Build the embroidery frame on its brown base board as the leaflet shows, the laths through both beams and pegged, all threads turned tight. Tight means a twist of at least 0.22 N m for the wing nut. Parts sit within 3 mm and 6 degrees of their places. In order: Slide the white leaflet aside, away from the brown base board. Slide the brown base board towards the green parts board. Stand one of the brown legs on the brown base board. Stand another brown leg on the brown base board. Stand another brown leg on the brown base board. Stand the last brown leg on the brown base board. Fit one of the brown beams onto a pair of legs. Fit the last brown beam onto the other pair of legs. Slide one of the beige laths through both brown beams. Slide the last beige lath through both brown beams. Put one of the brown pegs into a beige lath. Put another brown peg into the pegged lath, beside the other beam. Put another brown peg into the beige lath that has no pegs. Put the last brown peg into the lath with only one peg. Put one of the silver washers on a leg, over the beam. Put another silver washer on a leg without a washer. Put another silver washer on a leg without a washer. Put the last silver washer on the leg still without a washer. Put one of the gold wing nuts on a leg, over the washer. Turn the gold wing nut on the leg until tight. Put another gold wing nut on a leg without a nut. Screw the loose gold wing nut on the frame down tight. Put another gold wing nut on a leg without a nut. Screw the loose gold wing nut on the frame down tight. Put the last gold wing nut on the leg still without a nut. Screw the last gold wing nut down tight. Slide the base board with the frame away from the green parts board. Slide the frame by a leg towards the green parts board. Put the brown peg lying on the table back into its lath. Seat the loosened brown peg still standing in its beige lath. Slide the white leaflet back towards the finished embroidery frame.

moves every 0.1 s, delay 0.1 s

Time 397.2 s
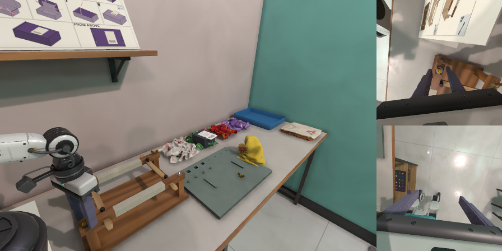C524 R590552259500600500566500425128e599497185 L426618341500600500409500541044e382531283 E549524

L500500500500451500500
L500500500500447500500e500499500
L500500500500446500500
L500500500500446500500e501499501
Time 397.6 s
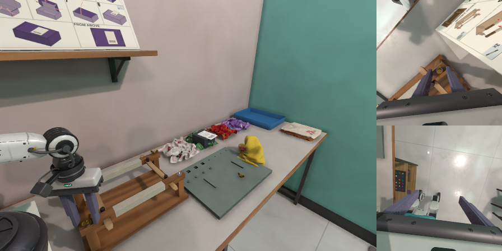C524 R590552259500600500566500425128e599497185 L426618341500600500403500477044e382531283 E549524

L500500500500445500500
L500500501500445500500e500499500
L500500500500446500500
L500500500500446500500e501499501
